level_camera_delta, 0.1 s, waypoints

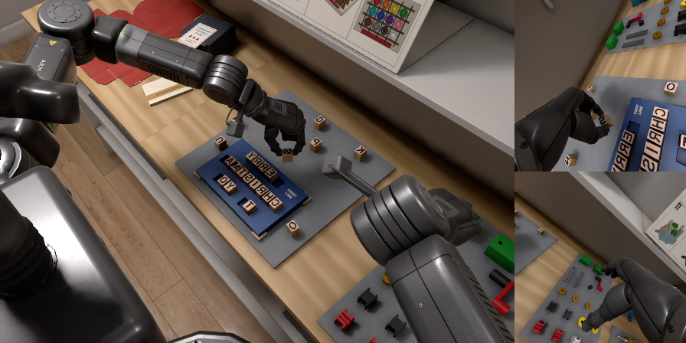R 166 580 301, 0 100 0, 78 0 63, 96, tips 15 -12 123, 21 106 124, 4 106 125, -13 107 122, -28 104 102. L -15 744 620, -1 100 0, -100 -1 1, 8, tips 15 -30 125, 15 -62 126, 7 -44 64, -10 -41 57, -21 -40 52. Base. Camera 1612, -9 79 61, 99 11 0

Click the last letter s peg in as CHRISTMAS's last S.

R500500499500500500500 L492501504499520500492t501490498i501509497m500500499r500500500l500500500 B500500500
